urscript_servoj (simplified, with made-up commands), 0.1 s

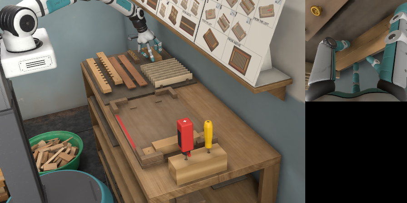R joints -32 77 51 -15 38 42, 729 371 46, 30 0 -95, 95 1 30, 62, tips 0 -39 146, 110 -36 131, 23 32 147, -23 32 147, -113 -36 129. Torso joints 752. Base. Camera 96 -1531 882, 26 82 -50, 94 -35 -8
servoj([-0.5563, 1.3356, 0.8913, -0.2575, 0.6624, 0.7247])
rq_move(155)
set_thumb([0.000, -0.039, 0.146])
set_index([0.110, -0.036, 0.131])
set_middle([0.023, 0.032, 0.147])
set_ring([-0.023, 0.032, 0.147])
set_little([-0.113, -0.036, 0.129])
set_torso([0.752])
set_base([0.000, 0.000, 0.0000])

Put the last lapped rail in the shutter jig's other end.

servoj([-0.5560, 1.3585, 0.8665, -0.2536, 0.6638, 0.7125])
rq_move(154)
set_index([0.114, -0.037, 0.128])
set_middle([0.023, 0.031, 0.146])
set_ring([-0.023, 0.031, 0.147])
set_little([-0.112, -0.037, 0.130])
